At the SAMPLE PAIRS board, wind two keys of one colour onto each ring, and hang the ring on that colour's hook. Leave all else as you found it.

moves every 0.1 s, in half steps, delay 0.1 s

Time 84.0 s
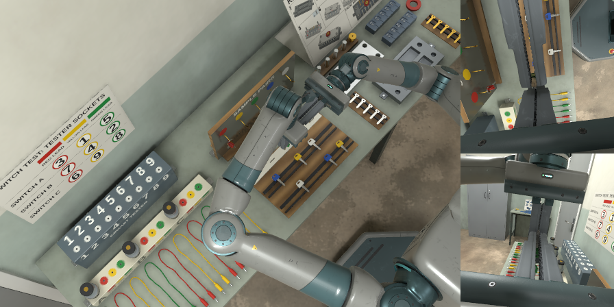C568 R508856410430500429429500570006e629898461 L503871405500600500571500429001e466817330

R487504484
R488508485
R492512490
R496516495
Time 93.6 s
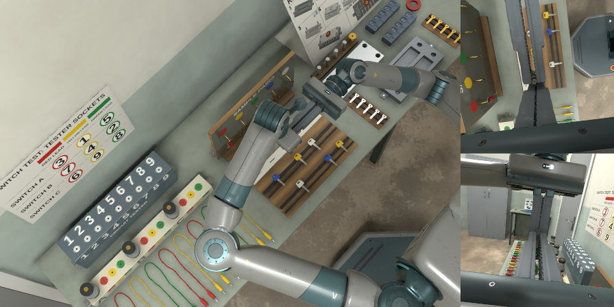C568 R506860408430500429429500570006e628901458 L504872405515598515571500429001e462827322

L504508501556498446500
L505506503557498445500e488618368
L507504504557500445500
L507504504557500445500
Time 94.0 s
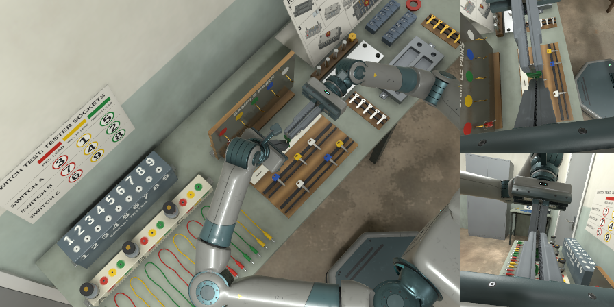C568 R506860408430500429429500570006e628901458 L504873406543580542571500429001e457845302

L508504506557500445500
L508504506557500445500
L510502507558498443500
L510502507558498443500
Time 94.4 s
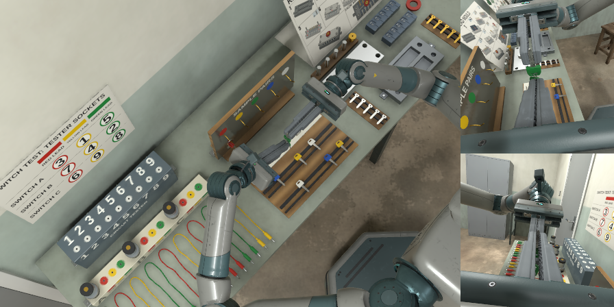C568 R506860408430500429429500570006e628901458 L505874407563546562570500429001e460865285

L509500508558498443500e568654474
L510498510557500445500e582660497
L510498510557500445500e596664519
L512496508557500445500e619674545
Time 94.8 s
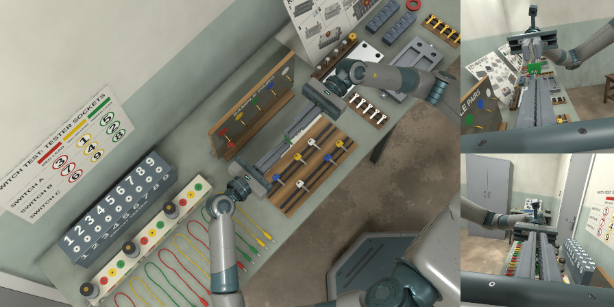C568 R506860407430500429429500570006e628901458 L506874408571503571571500429001e469889278

L510496507555500448500e639672563
R503498499 L508494506550498452500e649658580
L508496503540498462500e635624579
L508496503529500471500e610588570
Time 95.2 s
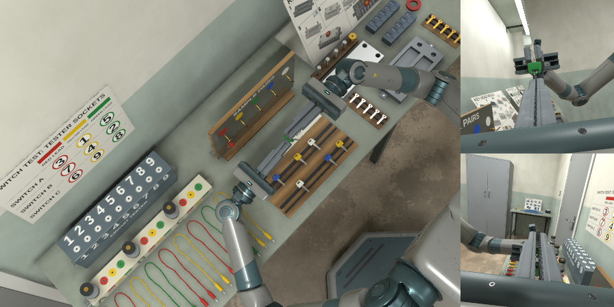C568 R506860408430500429429500570006e628901458 L507874409565463566571500430001e490916285

L506496502518500484500e568550549
hold
hold
hold
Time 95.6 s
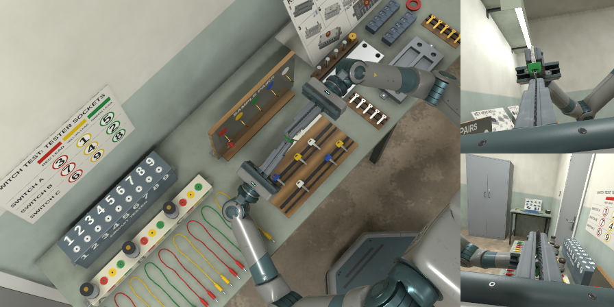C568 R506860408430500429429500570006e627902458 L508874409561450562571500430001e504927294

hold
L504498498500502500515
hold
hold
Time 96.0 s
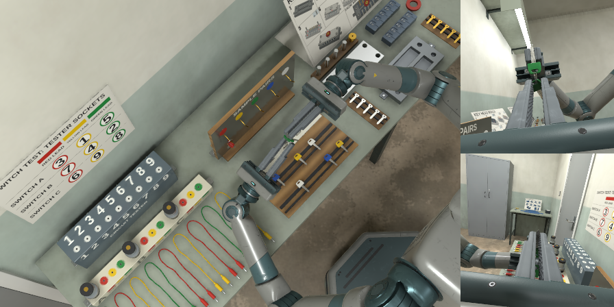C568 R506860408430500429429500570006e627902458 L508874409561450561571500430016e504927294

hold
L501498498495500504500
L501498498489500509500
L498500496479498520500
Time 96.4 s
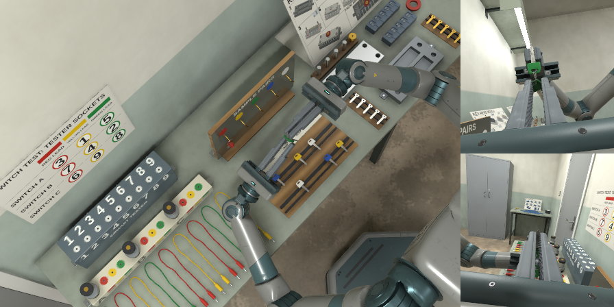C568 R506860408430500429429500570006e627902458 L508874409562451562571500429016e504927294

L499502494469500532500
L496502492459500542500
L496500492450500548500
L494500491445500552500
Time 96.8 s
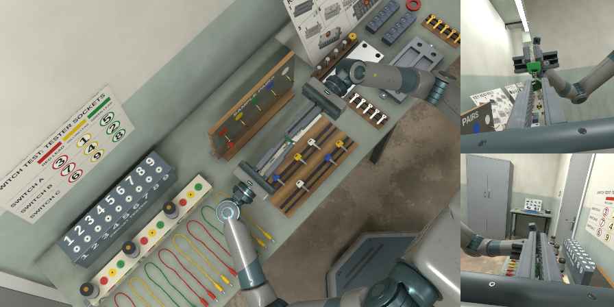C568 R506860408430500429429500570006e628902458 L507874409568474568571500429016e493919288

L495500489443500555500e379348471
L495500489443500555500e390342491
L494498491445500557500e404342512
L494498491443500555500
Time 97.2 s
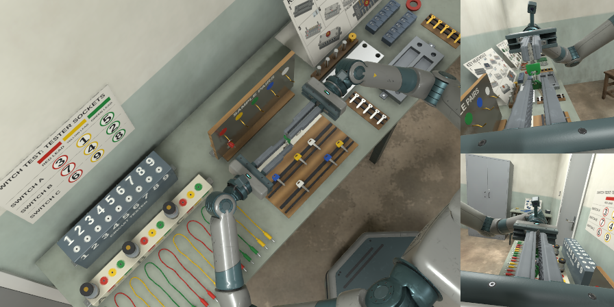C568 R506860408430500429429500570006e628902458 L506875408569523569571500429016e470890283

L494496491442500557500
L494494491442500557500
L493492493443498558500
L493490493445498557500
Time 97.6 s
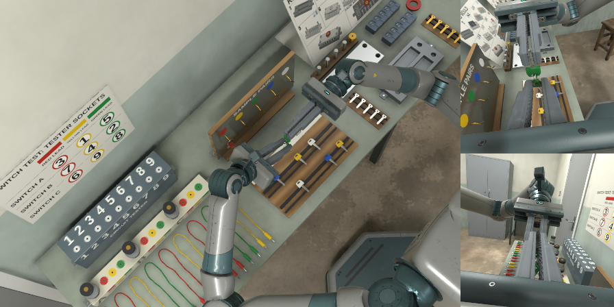C568 R506860408430500429429500570006e628902458 L505874406558559557570499429016e462872289

L495490494443500555500
L497490493443500555500
L499488494442500557500
L499488494446500555500
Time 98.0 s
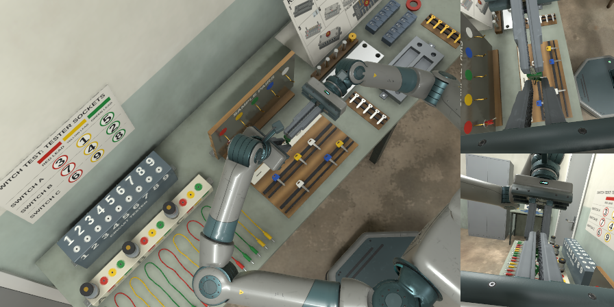C568 R506860408430500429429500570006e628902458 L504873406531590530571500429016e459848312

L501486496448500552500e531380618
L499488497456500543500e534380593
L499490497468500534500e532390567
L499494494478500521500e523422540
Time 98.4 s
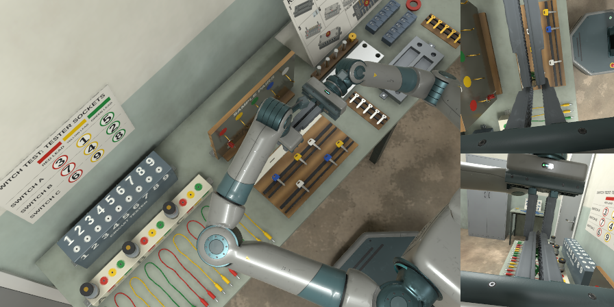C568 R506860408430500429429500570006e628902458 L504872405508599507571500429016e463833326

L499496494
hold
hold
hold
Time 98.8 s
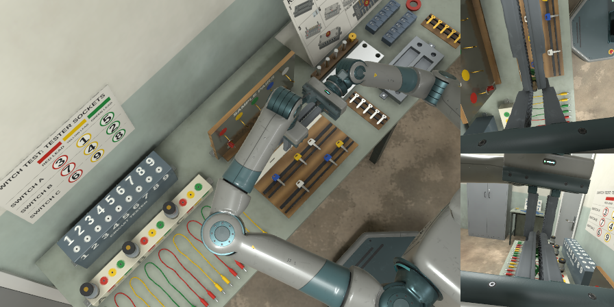C568 R506860408430500429429500570006e628902458 L504871405500600500571500430016e466823331

hold
L503498499500500500484
hold
hold
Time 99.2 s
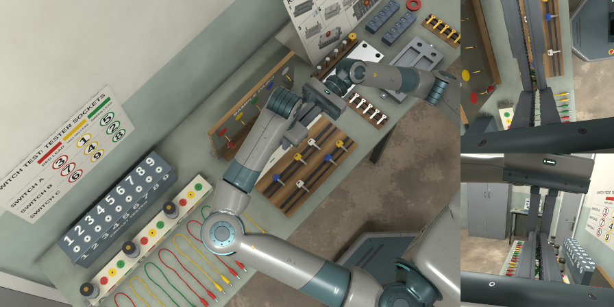C568 R506860408430500429429500570006e628902458 L504871405501600500571500430001e466823331

hold
hold
hold
R503500499499500502500 L502500497508500496500
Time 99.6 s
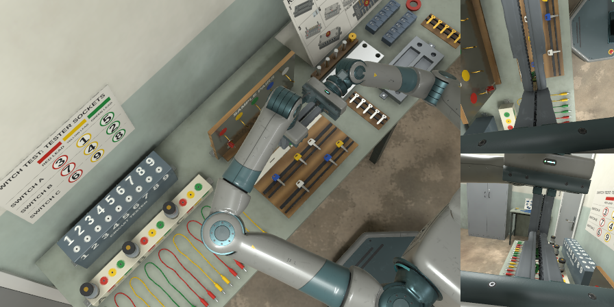C568 R506860408430500429429500570006e628902458 L504871405501600500571499430001e466823331

R506500499497500505500 L502502497516500487500
R504500501493500507500 L502504497527500475500
R504500501490500510500 L501504498538500463500
R504498501487500513500 L503506499546500454500
